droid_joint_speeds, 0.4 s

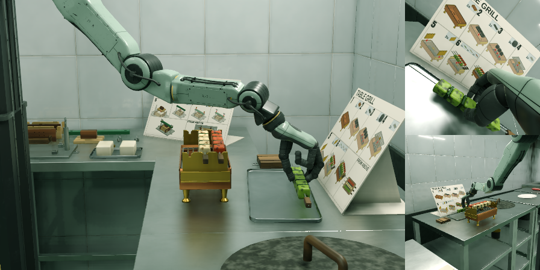R joints 26 38 49 16 -50 -25, 775 -264 58, 4 -1 -100, 99 -11 4, 25, tips 19 33 148, 31 78 150, 8 78 150, -13 49 71. Torso joints 836. Base. Camera 422 -1759 529, 5 97 -23, 100 -6 -1

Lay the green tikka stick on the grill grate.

[0.00, -0.02, 0.20, -0.04, -0.18, 0.06, 0.91, 0.000, 0.000, 0.000, 0.000, 0.000, 0.000, 0.000, 0.000, 0.000, 0.000, 0.002, -0.005, 0.000, 0.000, 0.000, 0.000]
